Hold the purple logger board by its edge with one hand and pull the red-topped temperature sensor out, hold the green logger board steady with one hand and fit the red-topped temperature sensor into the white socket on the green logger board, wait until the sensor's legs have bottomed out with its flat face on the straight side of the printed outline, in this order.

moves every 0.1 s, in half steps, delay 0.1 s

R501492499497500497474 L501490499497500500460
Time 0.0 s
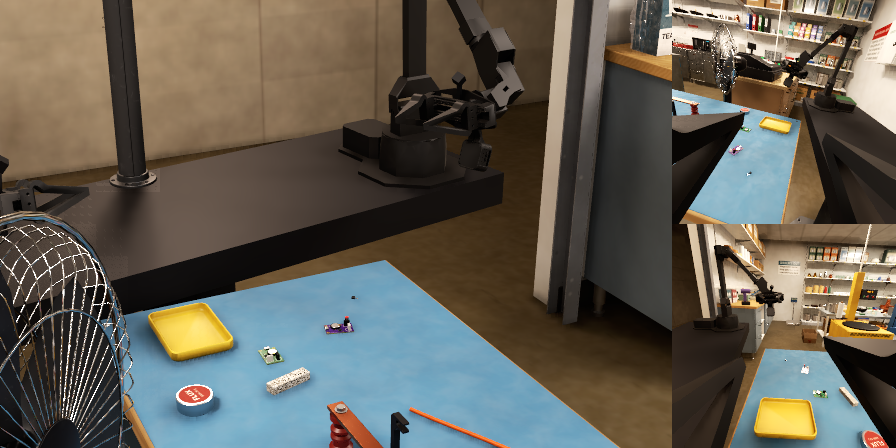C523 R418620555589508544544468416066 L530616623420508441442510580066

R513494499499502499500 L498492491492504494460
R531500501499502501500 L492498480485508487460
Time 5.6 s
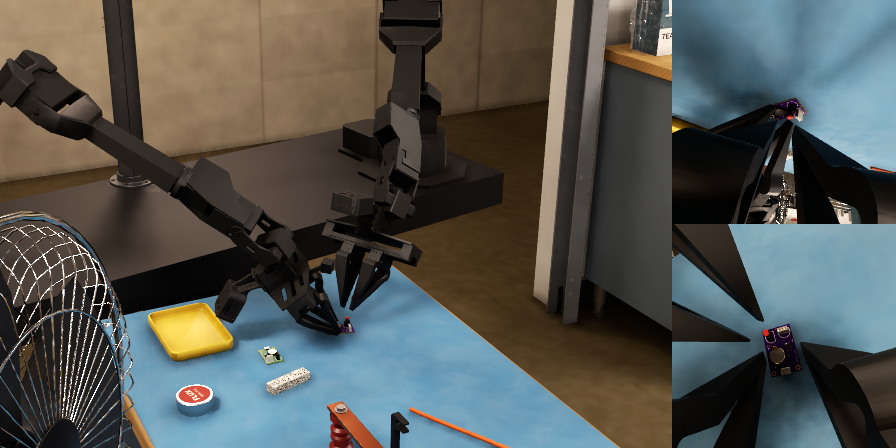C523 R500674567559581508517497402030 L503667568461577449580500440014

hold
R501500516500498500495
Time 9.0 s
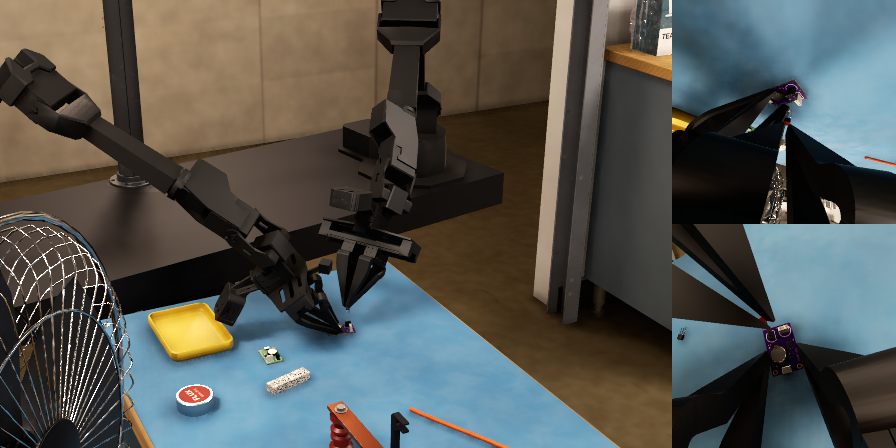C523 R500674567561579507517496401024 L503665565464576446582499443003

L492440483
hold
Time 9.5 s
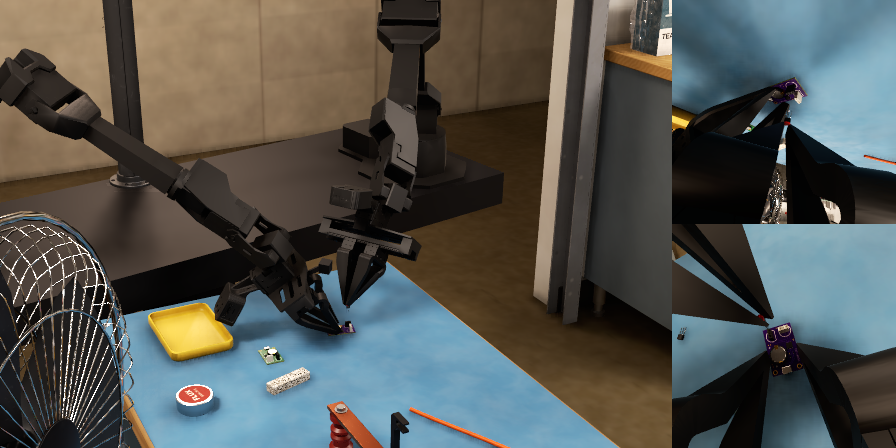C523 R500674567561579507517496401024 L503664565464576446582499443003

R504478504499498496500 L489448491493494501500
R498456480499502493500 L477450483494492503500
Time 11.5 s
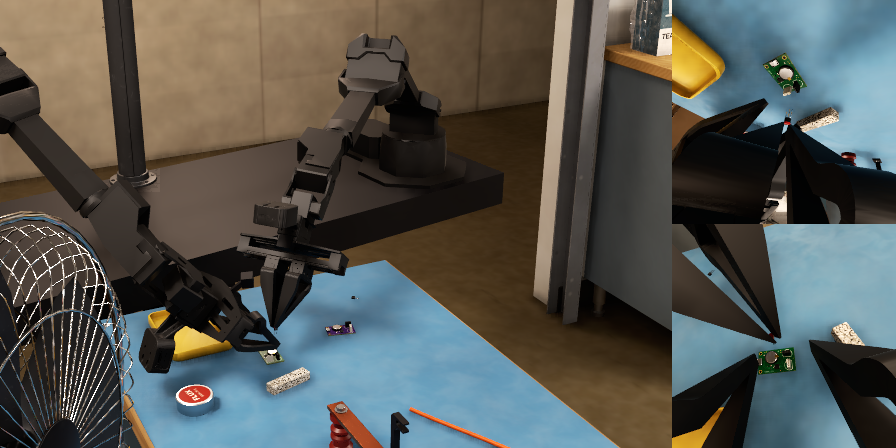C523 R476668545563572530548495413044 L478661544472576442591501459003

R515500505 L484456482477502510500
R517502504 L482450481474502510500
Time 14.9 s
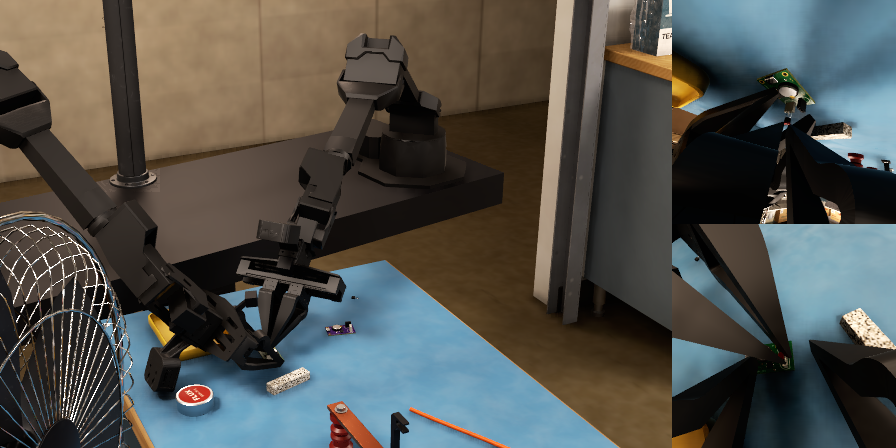C523 R477676546562572530549494413044 L476669543468565431591501459003

L493502507
L494506508
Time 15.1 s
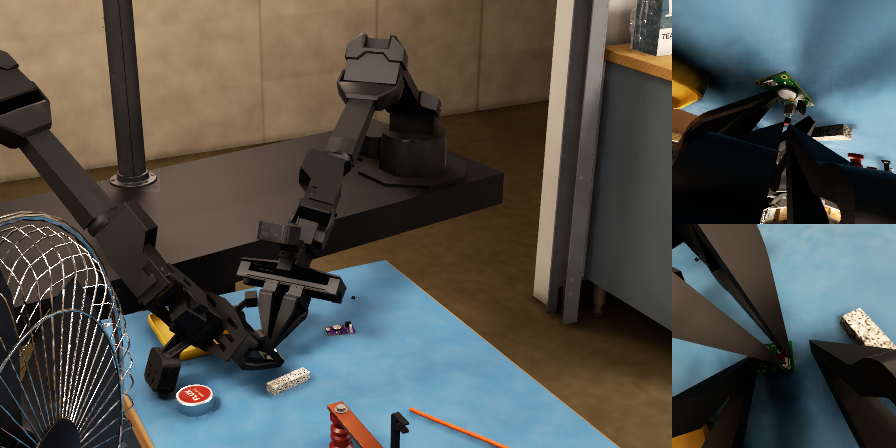C523 R477676546562572530549494413044 L476669543468564430591501459003

L494508508
L494512511
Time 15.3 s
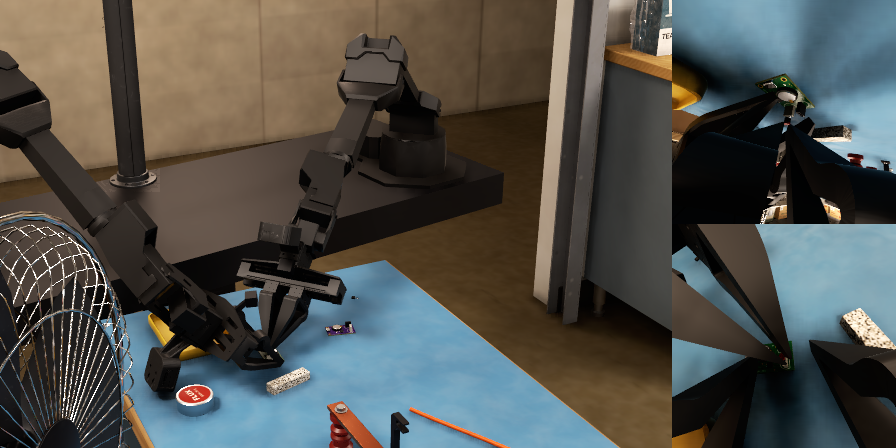C523 R477676546562572530549494413044 L476669543468564430591501459003

L494514511
hold
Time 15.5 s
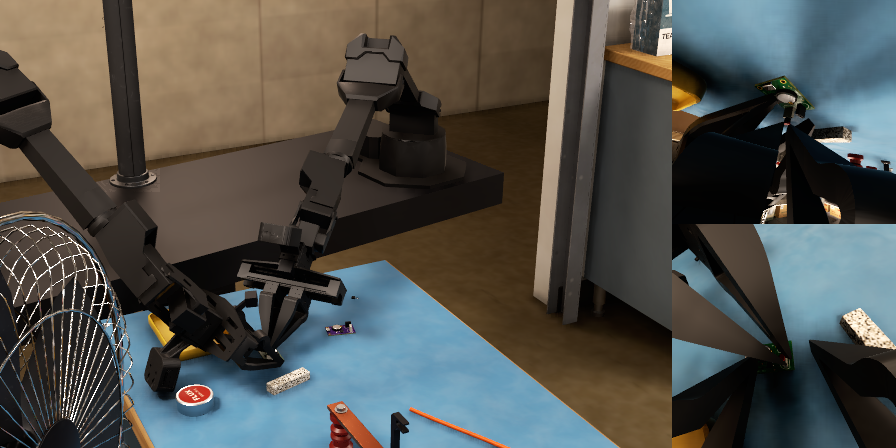C523 R477676546562572530549494413044 L476670543468563429591501459003

hold
L495514513
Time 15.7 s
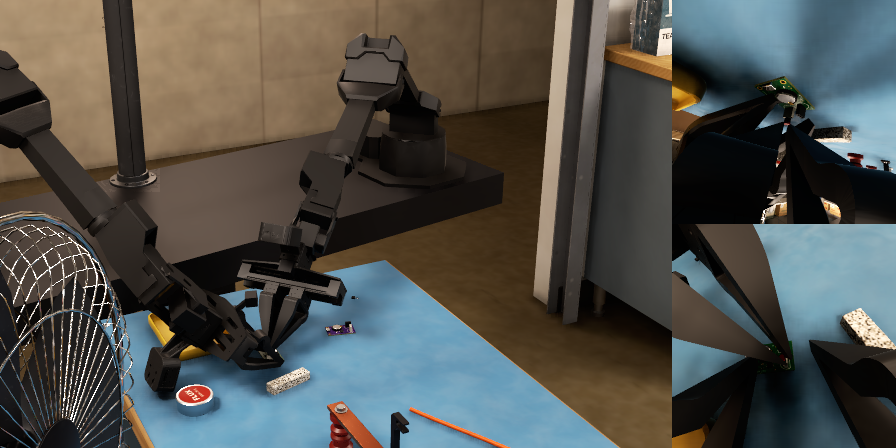C523 R477676546562572530549494413044 L476670543468563429591501459003

hold
hold
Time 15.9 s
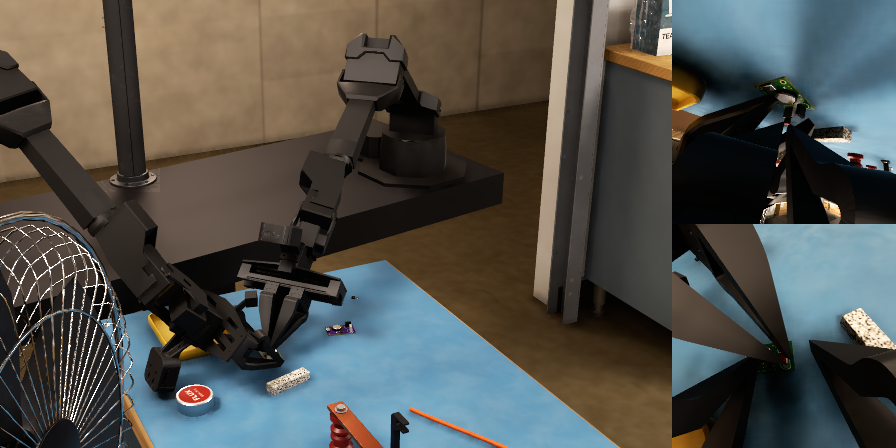C523 R477676546562572530549494413044 L476670543468562429591501459003

L494494505500502500500
L493476498497500500500
L493472498496500501500
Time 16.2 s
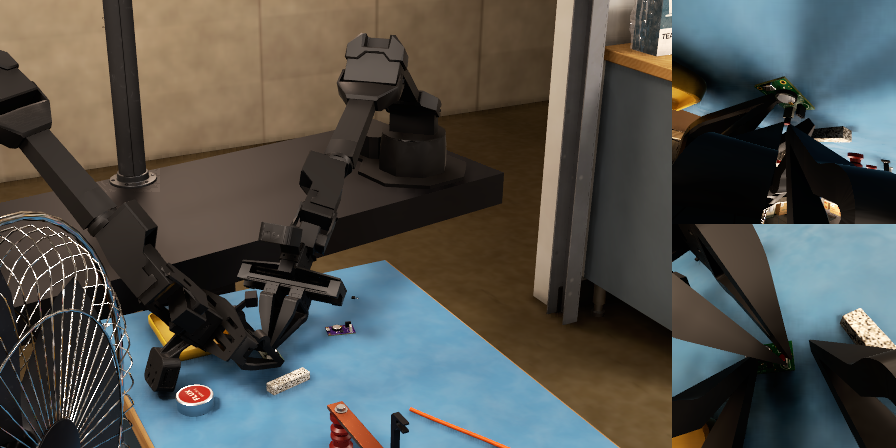C523 R477676546562572530549494413044 L476670543468562429591501459003

hold
hold
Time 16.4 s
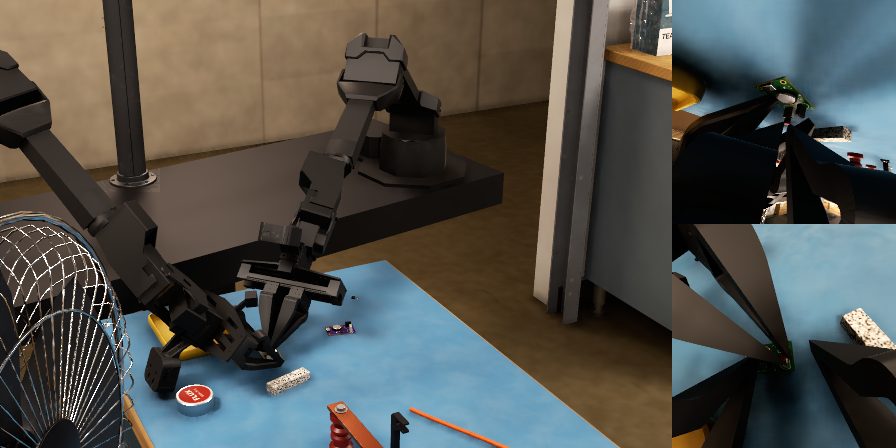C523 R477676546562572530549494413044 L476670543468562429591500459003

R501496501 L493468495496500501510
R503492500499498499500 L495464494494500503508
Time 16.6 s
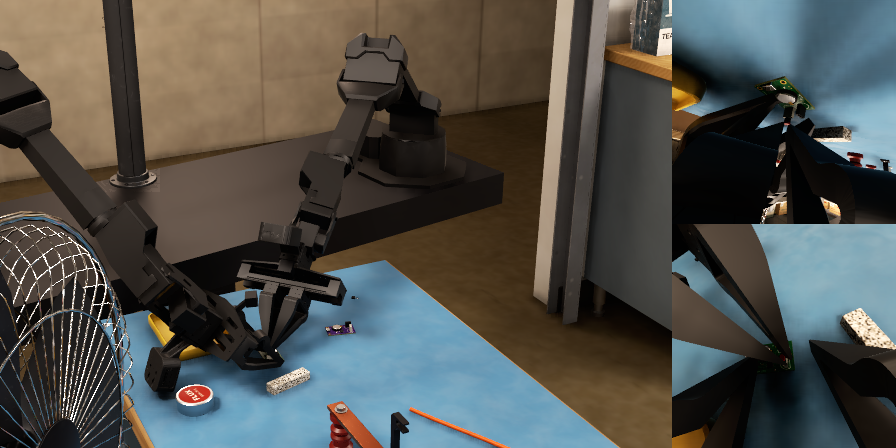C523 R477676546562572530549494413044 L476670543468563429591500459013

L493462493
R504490499 L495456491
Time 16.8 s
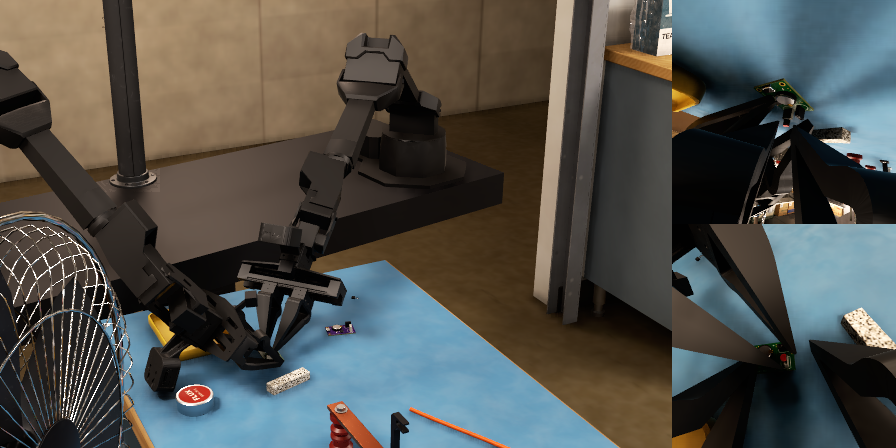C523 R477676546562572531549495413044 L476670543468563429591501460011

R507486499497500497500 L496436493491500502500
R509480498 L496410493
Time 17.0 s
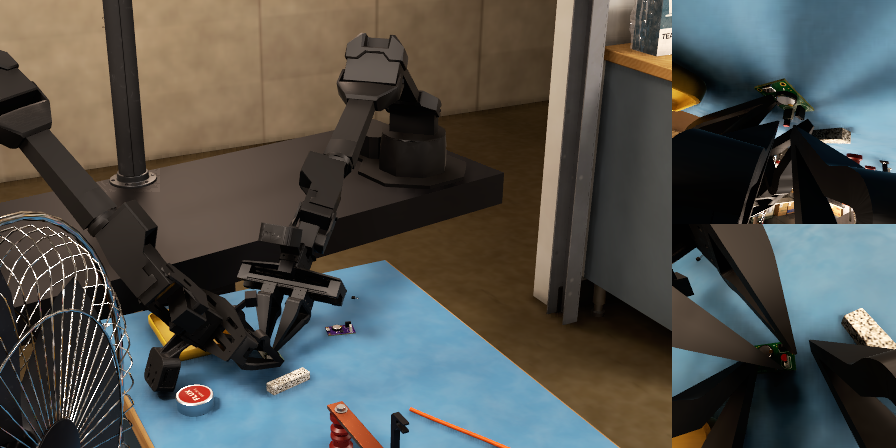C523 R477676546562572531549495413044 L476670543468563429591501460011

R505464493497502494500 L493380495
R500446489 L487350498496500501500
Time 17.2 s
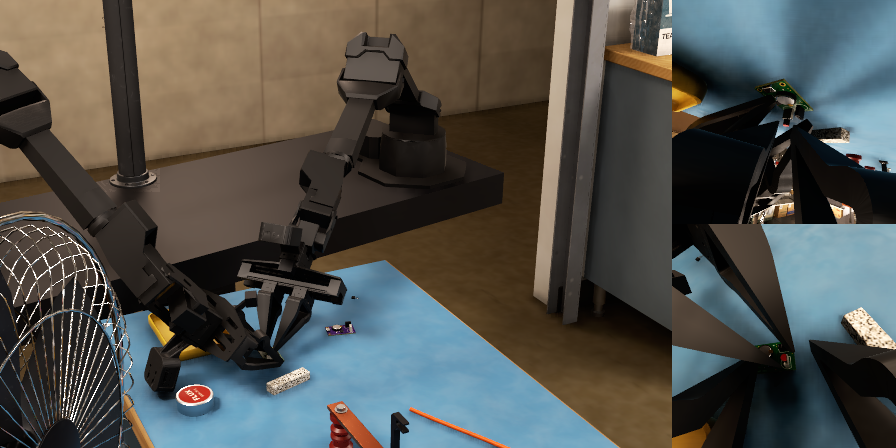C523 R477676546562572530549495413044 L476667543469564429592501460011

R492428483496502496500 L490344509503502497500
R485410475494502497500 L492346518510502493500
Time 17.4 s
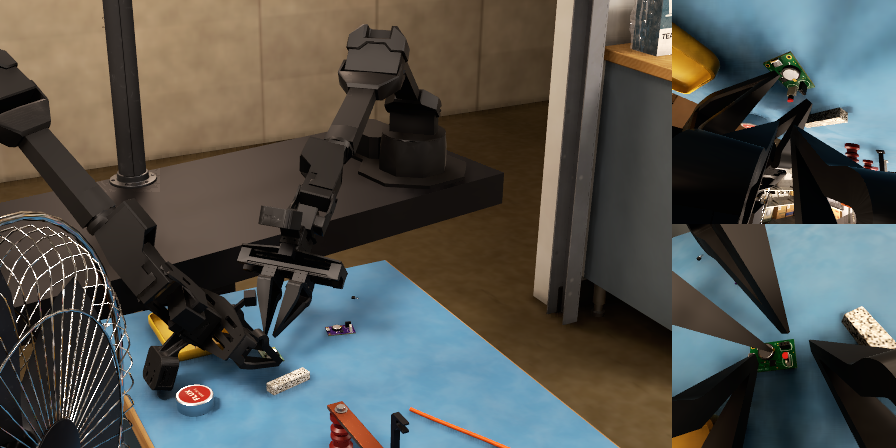C523 R476674546562573530549495413044 L477661544470567432592501460011

R476398471491502502500 L499348523514502492500
R469392466488502505500 L505354526514502492500
